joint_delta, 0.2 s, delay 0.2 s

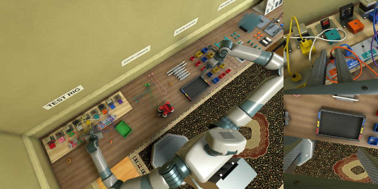R joints -5 124 16 113 124 -85 27, 438 -459 403, 0 0 -100, 0 -100 0, 128. L joints 16 53 -6 93 67 -55 -16, 691 504 79, 71 -26 -66, -34 -94 0, 18. Torso joints 694. Base. Camera 245 324 1353, 32 -24 -92, -59 -81 0

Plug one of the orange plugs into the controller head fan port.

L499499502500502503498490 B500500500
